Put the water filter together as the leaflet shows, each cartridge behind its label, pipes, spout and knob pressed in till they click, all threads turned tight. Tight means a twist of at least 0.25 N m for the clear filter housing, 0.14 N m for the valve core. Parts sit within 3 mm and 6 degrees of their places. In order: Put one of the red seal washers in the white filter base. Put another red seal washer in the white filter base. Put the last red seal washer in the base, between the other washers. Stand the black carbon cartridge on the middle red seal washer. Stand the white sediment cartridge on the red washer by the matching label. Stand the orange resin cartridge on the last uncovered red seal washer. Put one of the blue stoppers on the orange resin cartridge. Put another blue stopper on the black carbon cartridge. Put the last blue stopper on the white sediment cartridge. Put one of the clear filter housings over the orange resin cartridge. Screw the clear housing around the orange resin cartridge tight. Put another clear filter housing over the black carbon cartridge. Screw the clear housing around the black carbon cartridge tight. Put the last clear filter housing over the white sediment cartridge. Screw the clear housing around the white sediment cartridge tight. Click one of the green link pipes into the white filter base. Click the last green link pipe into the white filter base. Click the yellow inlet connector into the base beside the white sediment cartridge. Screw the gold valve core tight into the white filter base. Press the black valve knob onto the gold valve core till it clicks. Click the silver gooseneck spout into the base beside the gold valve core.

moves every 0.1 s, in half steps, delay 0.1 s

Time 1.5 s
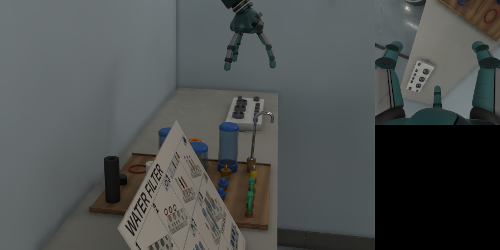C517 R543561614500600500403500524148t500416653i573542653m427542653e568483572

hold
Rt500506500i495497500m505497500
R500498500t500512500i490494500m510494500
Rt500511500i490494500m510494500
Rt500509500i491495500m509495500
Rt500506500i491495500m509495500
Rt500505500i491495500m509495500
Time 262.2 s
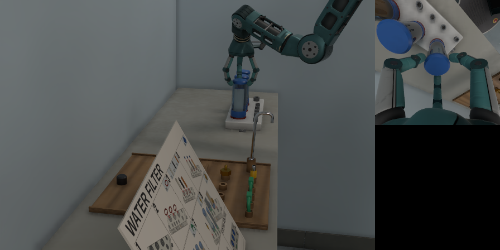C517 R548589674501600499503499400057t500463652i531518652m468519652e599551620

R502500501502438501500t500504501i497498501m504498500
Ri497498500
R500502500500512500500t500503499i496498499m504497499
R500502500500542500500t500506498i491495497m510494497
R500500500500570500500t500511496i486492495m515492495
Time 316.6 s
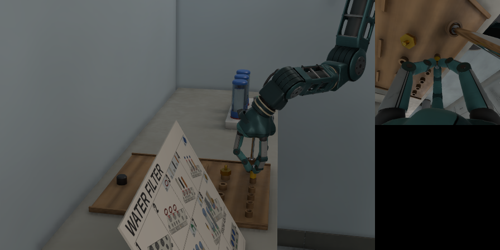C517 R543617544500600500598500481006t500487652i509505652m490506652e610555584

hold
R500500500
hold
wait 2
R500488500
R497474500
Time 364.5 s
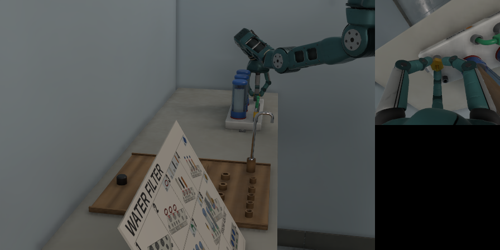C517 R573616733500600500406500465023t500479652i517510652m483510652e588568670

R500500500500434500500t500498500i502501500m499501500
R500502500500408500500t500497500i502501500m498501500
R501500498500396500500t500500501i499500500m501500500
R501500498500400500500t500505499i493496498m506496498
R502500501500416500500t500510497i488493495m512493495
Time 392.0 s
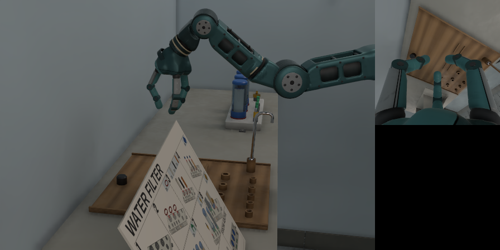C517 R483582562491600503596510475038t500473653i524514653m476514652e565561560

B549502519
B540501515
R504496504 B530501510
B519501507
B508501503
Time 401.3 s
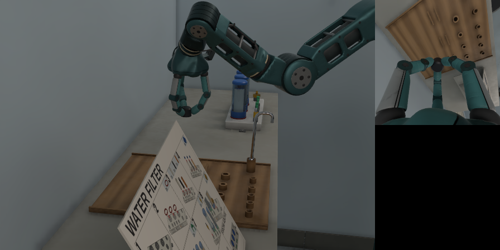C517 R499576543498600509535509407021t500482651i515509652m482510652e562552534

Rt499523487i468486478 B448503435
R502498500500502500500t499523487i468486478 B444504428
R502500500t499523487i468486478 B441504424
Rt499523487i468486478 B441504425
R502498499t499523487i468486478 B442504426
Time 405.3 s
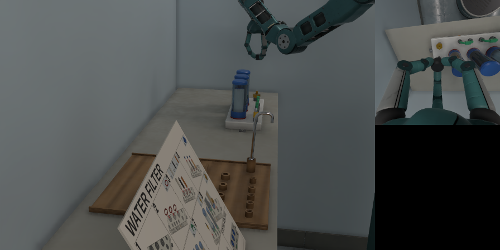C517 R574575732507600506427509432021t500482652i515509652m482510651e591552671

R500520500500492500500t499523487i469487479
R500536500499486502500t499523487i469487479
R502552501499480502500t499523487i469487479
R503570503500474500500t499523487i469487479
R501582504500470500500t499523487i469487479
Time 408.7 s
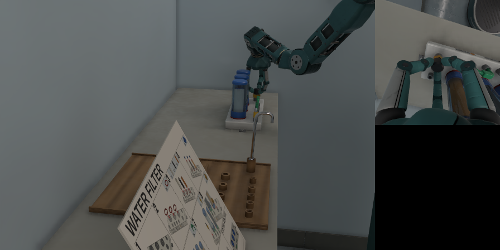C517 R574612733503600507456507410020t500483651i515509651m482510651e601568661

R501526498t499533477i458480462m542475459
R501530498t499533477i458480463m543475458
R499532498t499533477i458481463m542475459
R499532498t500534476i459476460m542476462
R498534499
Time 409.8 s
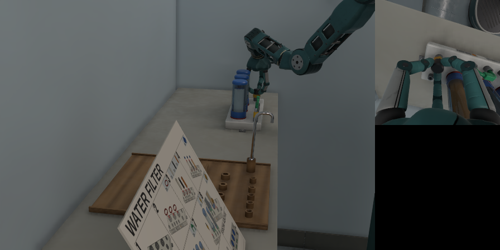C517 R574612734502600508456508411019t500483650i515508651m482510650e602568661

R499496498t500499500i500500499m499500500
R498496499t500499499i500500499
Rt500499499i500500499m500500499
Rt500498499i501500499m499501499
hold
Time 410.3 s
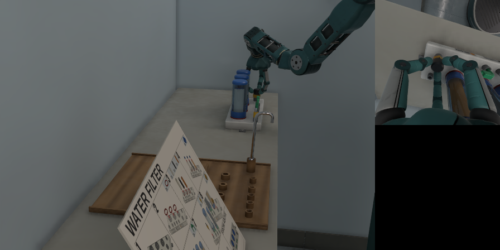C517 R574612733503600506456507410026t500479651i518510652m480512651e602568661

hold
Rm501500500
Rt500501500
R500498500
R500488500
R500472500
R504450499500498500500
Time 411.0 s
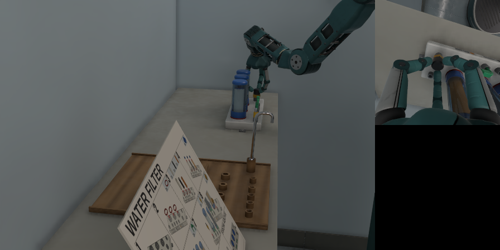C517 R574610733503600506456507410027t500479650i518511651m480512651e601568661

R509432498499494502500t500498502i501501502m499501502
R523422486497478503500t500499501i499499500m501499500
R537422467494462505500t500512495i483490491m517490492
R533444433494450505500t500500501i501500501m501499501
R515466402496448505500t500508497i490494495m510494495
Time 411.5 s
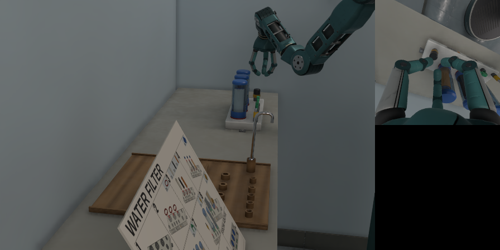C517 R579591728499600505475504403012t500484649i511506648m488507648e604568662

R496484384499452504500t500493504i509505505m492504505
R479494377499458502500t500495502i507504503
R469502376500464500500
R466504379502468501500m497502501
R463504380502468501500
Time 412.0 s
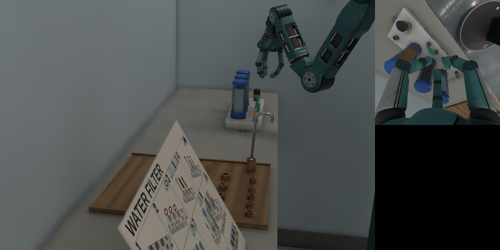C517 R576588697495600505514505401026t500478652i518511652m482511653e609579645

R459504379500468500500
R457504378501468498500
R457504378501466498500
R457504380502464501500
R456502382502462501500
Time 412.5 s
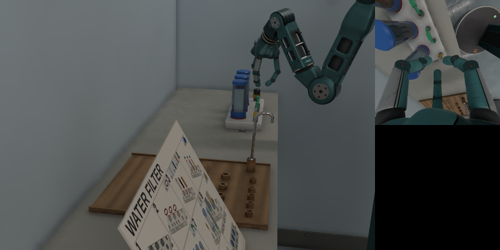C517 R565588666494600506544508410027t500478652i519511652m481511652e611584629

R456500382500460500500
R454496382499458502500
R455494380501458504500
R457490380500460506500
R459484381500462506500
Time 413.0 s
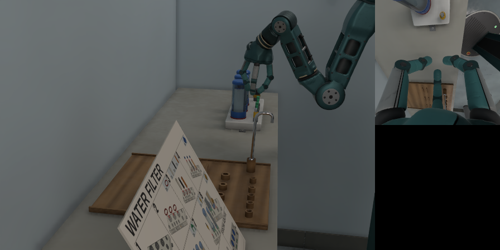C517 R554587634490599506573511433027t500478652i519511652m481511652e611585618

R461480382500462506500
R466480379502460507500
R470478378502460507500
R476476378501462502500
R481474377502462501500
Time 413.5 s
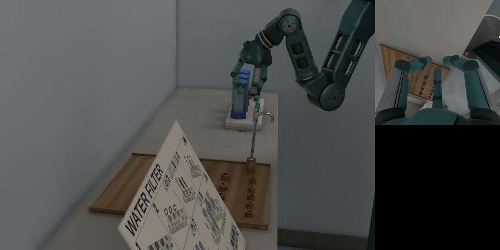C517 R545582603483598504591517463027t500478652i519511652m481511652e606583607

R489476378503462497500
R497478380504462495500
R502482390502464492500
R506486406502468492500
R504498430502476494500
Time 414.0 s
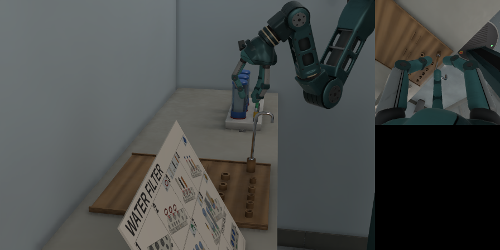C517 R543576572487599503599513497027t500478652i519511652m481511652e598577591

R504508453499484496500
R503510476
R502508494
R500504500500500500500
hold
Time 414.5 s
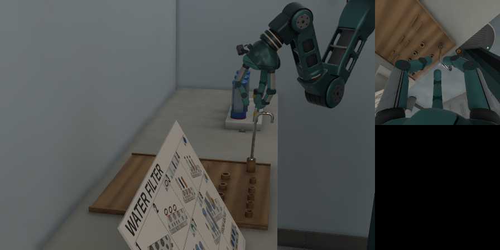C517 R544578563489599502599511507027t500478652i519511652m481511652e598576587

hold
hold
R501502502499500502500
R503504503499502504500
R506510502
R506520502501502502500
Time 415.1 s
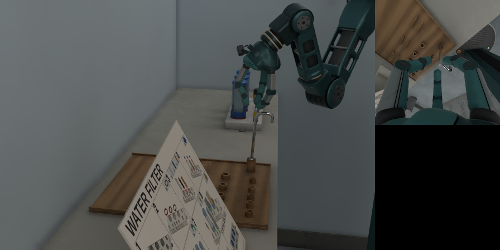C517 R544578563488599502599512506027t500478652i519511652m481511652e599576587

R502536501
R500552500
R500568500
R500578500
R500578500
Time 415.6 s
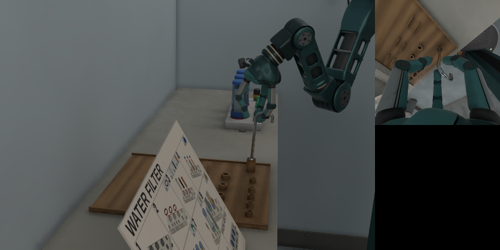C517 R545589563487599503599513505027t500478652i519511652m481511652e606581592

R502572501
R502556501
R500538500
R500520500
R500510500
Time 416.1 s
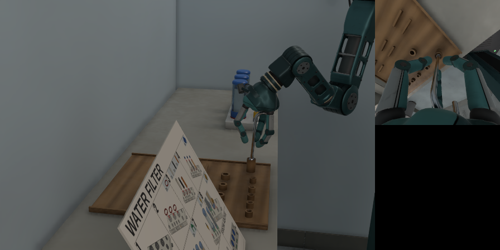C517 R545606563487599503599513505027t500478652i519511652m481511652e614585599

hold
hold
hold
Rt500504500i496498500m504498500
hold
Rt500504500i496498500m504497500
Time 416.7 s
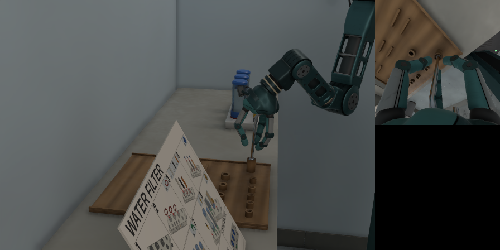C517 R545607563487599503599513505024t500480652i518510652m482510653e614585599

Rt500504500i496498500m505497500
Rt500504500i496498500
Rt500504500i496498500m505497500
Rt500504500i496498500m505497500
Rt500504500i496497500m505497500
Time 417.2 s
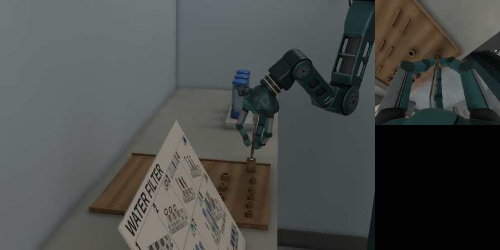C517 R545607563487599503599513505011t500486652i512507652m489506653e614585599

Rt500504500i496497500m501499499
Rt500499500i495497500m500500499
Rt500503499i496498498m505497498
Rt500507496i491495494m512493494
Rt500511495i490494493m514492492
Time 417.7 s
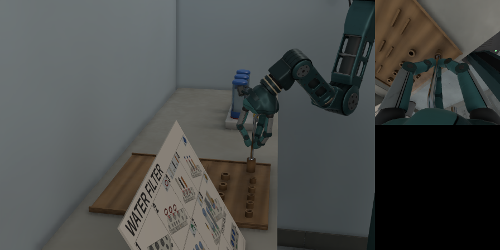C517 R545607563487599503599513505005t500488653i508505653m491505653e614585599

Rt500510495
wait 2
R500486500m512492493
R499470502m512492493
R498450506498504501500
R493438515498510501500
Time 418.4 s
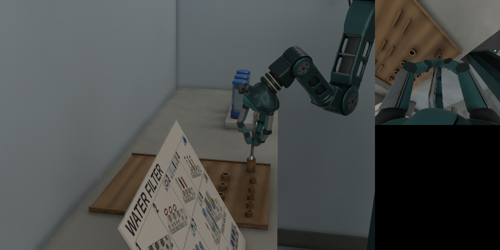C517 R545604563487599503599513505003t500489652i508505652m492505653e613584598

R485456543498530499500t500510495i490494493m513492492
R474484572496550501500t500511494i488493492m514491491
R469504589496560501500t500512494i486492491m516490490
R467510595495564503500t500513493m516489489
R467512596495564503500t500511494i488493492m515490491
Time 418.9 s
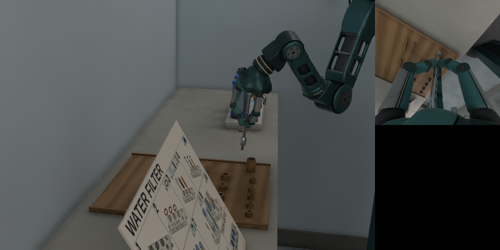C517 R540596577487599503595513473003t500489652i508504652m492505653e608583598

R464512598495564503500t500513493i486492490m516489489
R462512597497564503500m516489489
R462510599496564505500i486492491m516489489
R461510601496564505500m516489489
R458510604494564505500m516489489
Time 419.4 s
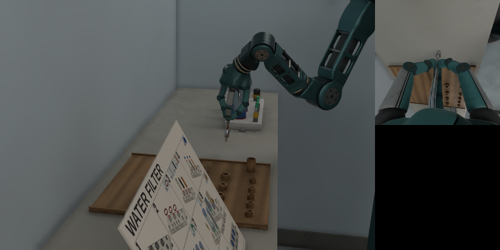C517 R530599603487599506563513423003t500489652i508504652m492505653e601581604

R457510606496564505500m516489489
R457510608496564507500m516489489
R455508608495562509500m516489489
R457506608495562509500m516489489
R459506607497564510500m516488489
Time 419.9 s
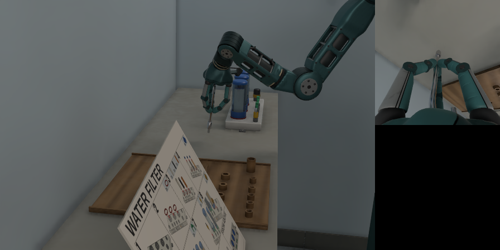C517 R519602632485599508508510401003t500489652i508504652m492505653e588575613

R460506603497564511500m516488489
R464506598496562513500m516488489
R470504593496562513500m515488489
R478504587495562515500m515488489
R483506583493562517500m515488489
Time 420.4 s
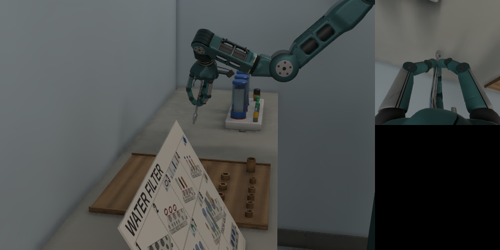C517 R509604659482597514451503413003t500489652i508504652m492505653e574564625

R489506576493562517500i487492491m515488489
R493504571492562519500i487492491m515488489
R497506566492562519500i487492491m515488489
R502506563492560520500i487492491m515488489
R507504559492560520500i487492491m515488489
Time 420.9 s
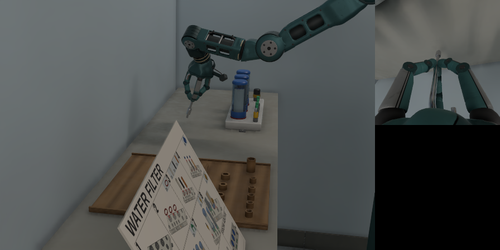C517 R506606680476595519412488454003t500489652i508504652m492505653e566551639

R510502557490560520500t499511494i489493493m513489491
R512500556487560521500t499509495i492495495m510490493
R517500555487560521500t499510495i491494495m511490493
R522498553487560521500i492494495m510490493
R524496553485558521500m510490493
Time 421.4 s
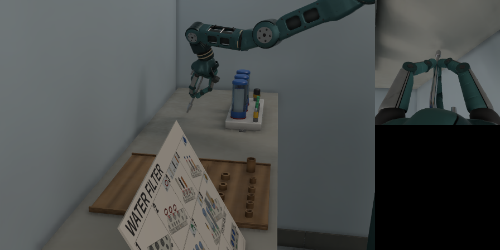C517 R508607695471592525406468509003t500489652i508505652m492505653e567543651

R527494554483558520500i491494495m511490493
R531490555482558519500i491494495m511490493
R534488554482558519500i491494495m511490493
R536484555480558517500i491494495m511490492
R539482551478558516500i492494495m511490492
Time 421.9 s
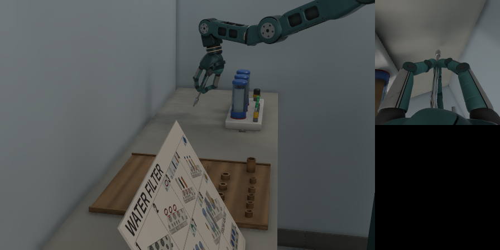C517 R516604710468591528432458560003t500489652i508505652m492505653e574541663

R541480552479558515500i492494495m511490492
R544480549479558513500i492494495m510490493
R544478549478560512500i492494495m510490493
R543480544476560511500i492494495m510490493
R542480540476558510500t499511494i490493493m512489491
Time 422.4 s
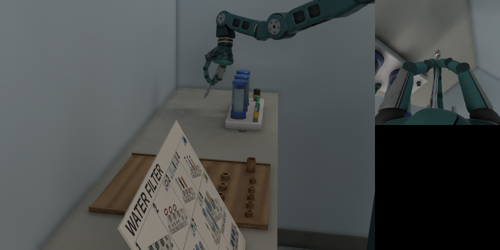C517 R527599723472592526481468593003t500489652i508505652m492505653e583539674

R543482536477558508500t499512493i488492492m513488490
R542482534479560508500t499510495i492494495m510490493
R541484529479560508500t499510495i492494495m510490492
R541486523477560506500t499510495i491494495m511489492
R538488520476560503500t499510495i492494495m511490492
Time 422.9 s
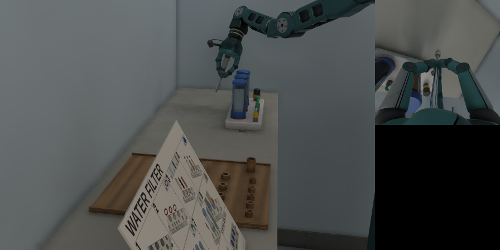C517 R538595732477595520536489593003t500489652i508505652m492505653e593540681

R536492519478560504500t499510495i492494495m511490493
R537494517479560502500t499510495i492494495m511490493
R536496513479560502500t499510495i492494495m511490493
R534496510479560500500t499510495i492494495m511489492
R534500510480560498500t499510495i492494495m511489492
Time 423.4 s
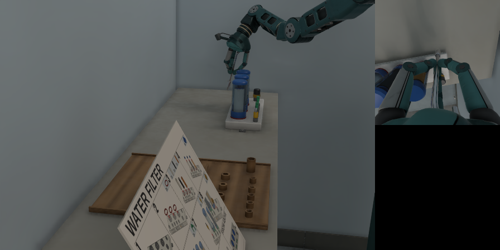C517 R548592737483598511580507560003t500489652i508505652m492505653e601545682

R531502509482556497500t499510495i492494495m511489492
R527508506484550497500t499510495i492494495m511489492
R520514502489538497500t499510495i492494495m511489492
R514516502492526498500t499510495i492494495m511489492
R506514502496514499500t499510495i492494495m511489492
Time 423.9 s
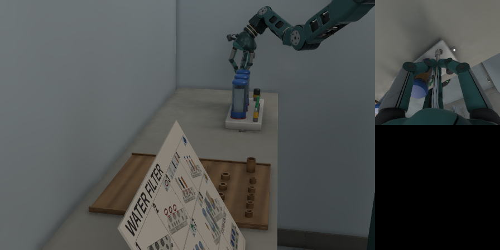C517 R556594739489599502598511515003t500489652i508505652m492505653e606551681

R502510501t499510495i492494495m511489492
Rt499510495i492494495m511489492
R500502500t499510495i492495495m511489492
Rt499510495i493495495m511489492
Rt499510495i493495495m511489492
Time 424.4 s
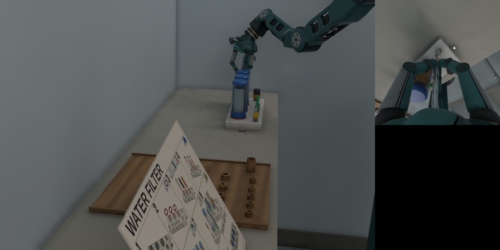C517 R557596739489599501599511509003t500489652i508505652m492505653e606552680

Rt499510495i492494495m511489492
R501498498501498498500t499510495i492494496m511489492
R501498496500496494500t499510495i493494496m511489492
R502498494500494492500t499510495i492494495m511489492
R502498494500494492500t499510495i492494495m511489492
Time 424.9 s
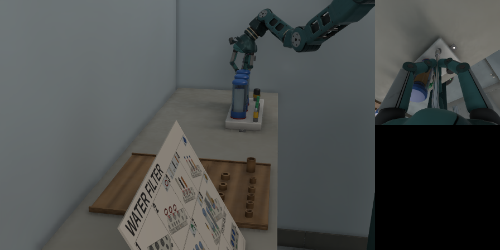C517 R557596739491600501599509510003t500489652i508505652m492505653e606551680

R501498496499494496500t499510495i492494495m511489492
R501498498499496498500t499510495i493494495m511489492
Rt499510495i493494495m511489492
R500500500t499510495i493494495m511489492
Rt499510495i493494496m511489492
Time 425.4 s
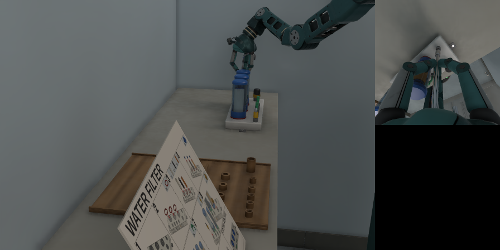C517 R558596738495600500599505514003t500489652i508505652m492505653e604550681

Rt499510495i493495496m511489492
R500500500500502500500t499510495i493495496m511489492
R500500500500506500500t499510495i493494496m511489492
R500500500500512500500t499510495i493494496m511489492
R498504499500516500500t499510495i493494496m511489492
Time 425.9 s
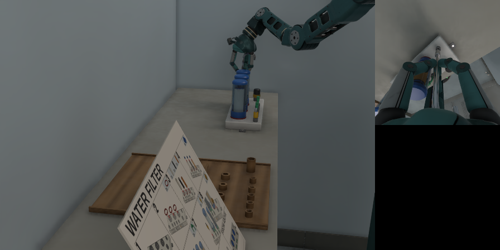C517 R558596738495600501599505512003t500489652i508505652m492505653e604550680

R499508498500516500500t499510495i493494495m511489492
R498512499500510500500t499510495i493494495m511489492
R500514500t499510495i493494495m511489492
R500514500500502500500t499510495i493494496m511489492
R500514500t499510495i493494496m511489492
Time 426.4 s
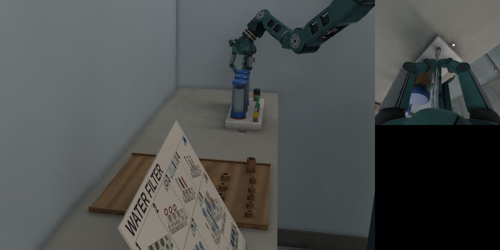C517 R557598738495600501600505502003t500489652i508505652m492505653e605553679

R500510500t499510495i493494496m511489492
R500506500t499510495i493494496m511489492
R500504500t499510495i493494496m511489492
R502504501501500502500t499510495i493494495m511489492
R502504501503500505500t499510495i493494495m511489492
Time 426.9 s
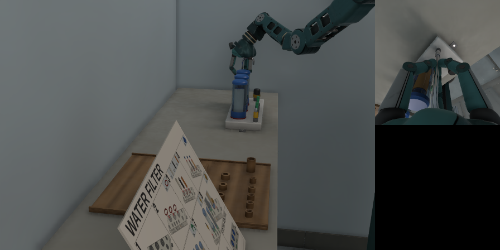C517 R557601738495600501600505501003t500489652i508505652m492505653e605553678

R502504499502500507500t499510495i493494495m511489492
R501504498500500506500t499510495i493494496m510489492
R500506500501500504500t499511494i492494495m511488491
Rt499512494i490493494m512487491
R500506500499500502500t499513493i488492493m514486490
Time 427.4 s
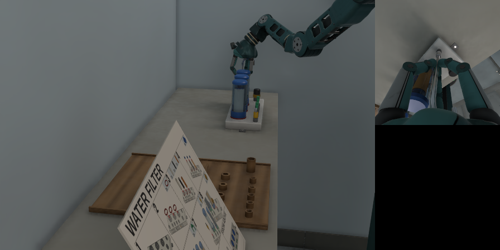C517 R558601738490599502600510502003t500489652i508505652m492505652e607556677

Rt499514493i488491492m514486489
Rt499514493i488491492m514486489
Rt499513493i488491492m514486489
Rt499513493i488491492m514486489
R499500502t499513493i488491492m514486489
Rt499513493i488491492m514486489
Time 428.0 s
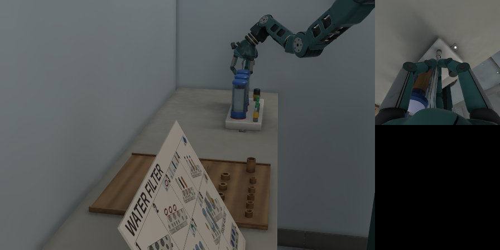C517 R558601738489599503599511502003t500489652i508505652m492505652e607556677

Rt499513493i488491492m514486489
Rt499513493i488491492m514486489
Rt499513493i488491492m514486489
R500500500t499513493i488491492m514486489
Rt499513493i488491493m514486490
Rt499513493i488491493m514486490
Rt499513493i488491492m514486489
Rt499510495i491493494m511490492
Rt500503498i497498498m504496497
Rt500499500i501500500m499500500
Rt500499500i501501500
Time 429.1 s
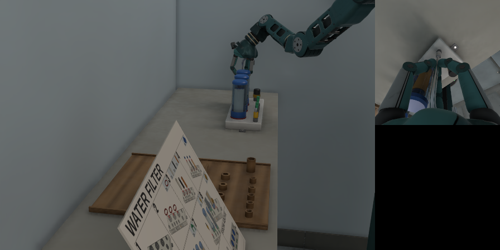C517 R558601738489599502599510502004t500488652i509505652m491505653e607556677

Rt500499500i502501500m499501500
Rt500498500i502501500m498501500
Rt500497500i503502500m497502500
hold
Rt500499500i503502500m497502500
hold
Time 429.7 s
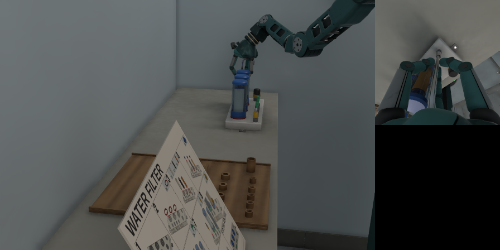C517 R558601738489599502599511502012t500484652i512507652m488507653e607556677

Rt500498500i503502500m497502500
R501508498t500494500i506503500m494503500
R501516498t500494500
R501518498
R501524498
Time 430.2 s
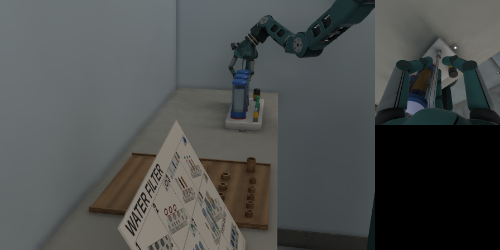C517 R558602738489599503599511502025t500479652i518510652m482510653e607556677

R498528499
R498532499
R499534498
R501534496
hold
hold
